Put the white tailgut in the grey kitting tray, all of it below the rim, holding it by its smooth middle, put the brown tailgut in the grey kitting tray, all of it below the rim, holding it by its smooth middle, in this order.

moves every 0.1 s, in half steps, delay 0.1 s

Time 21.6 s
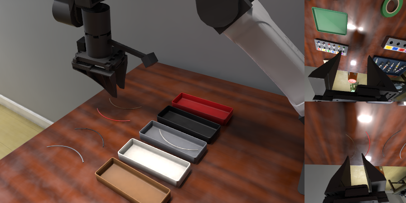C535 R472593392490599508459503409035 L424572257502600499448500415075

R500540502494510492492
R498548502492516490500
R496544504492518490496
R496532506494518492500
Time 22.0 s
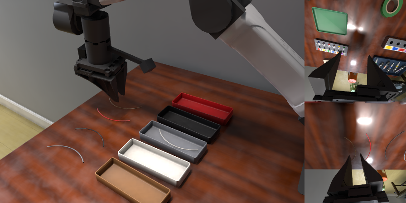C535 R472599392496600505453503412023 L424572257502600499448500415075

R496526504496516494500
R498522502496512496500
R500522502496508496500
R502522502
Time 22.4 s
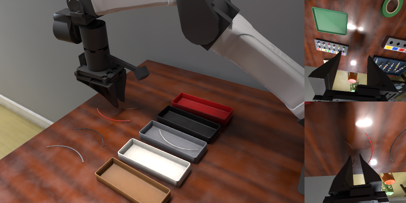C535 R471603392499600503447502415023 L424572257502600499448500415075

R502522502
R502524500
R506528500
R508530498
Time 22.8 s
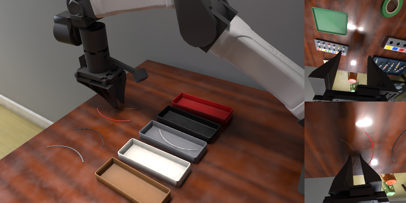C535 R471604392499600504446502416023 L424572257502600499448500415075

R506530498
R506532498
R508534498
hold
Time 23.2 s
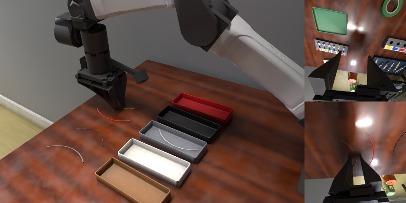C535 R471605392498600504446502416023 L424572257502600499448500415075

hold
R506534498496504494476
hold
hold
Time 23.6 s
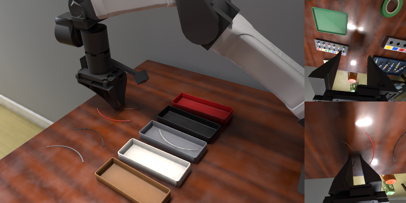C535 R470605392498600503446501416011 L424572257502600499448500415075

hold
R508530502498502494500
R508514500500502498500
R508492498502502504500
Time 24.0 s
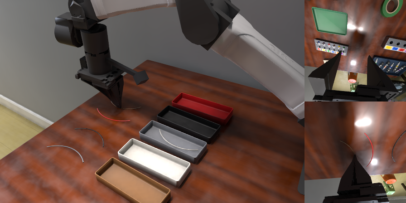C535 R470604392497600503446501416000 L424572257502600499448500415075

R508458500506502508500
R510424496506502510500
R516402482504504506500
R535402461500506498500
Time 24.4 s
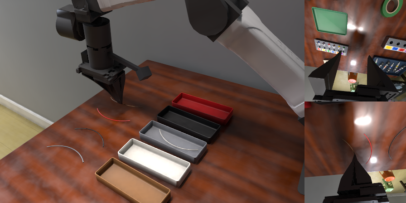C535 R472596390494600505445501416000 L424572257502600499448500415075

R552430437498506492500
R562462416496506490500
R570486404496506490500
R568496404500506496500
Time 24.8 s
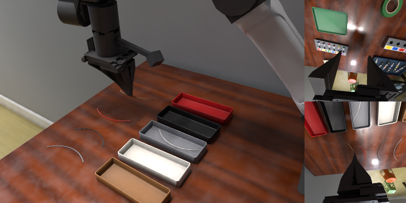C535 R483589376501600502442502418000 L424572257502600499448500415075

R566500408502508500500
R566502410504508500500
R562504422
R554508435502504500500
